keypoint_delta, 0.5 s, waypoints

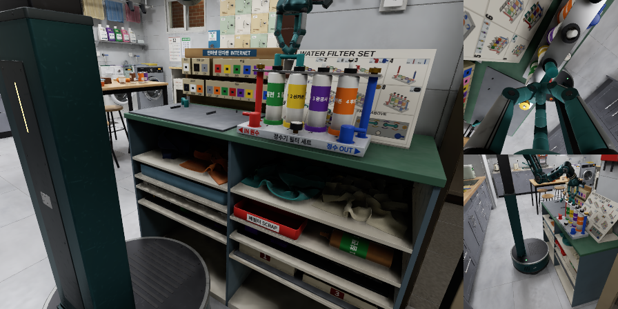R 173 -36 811, 0 100 0, -55 0 -84, 0, tips 0 -7 153, 6 3 153, -7 4 153. Base. Camera 983, 1 35 94, 100 -2 0

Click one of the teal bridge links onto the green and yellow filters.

R499512500496500501496500501t500504498i495497497m504497498 B500500500
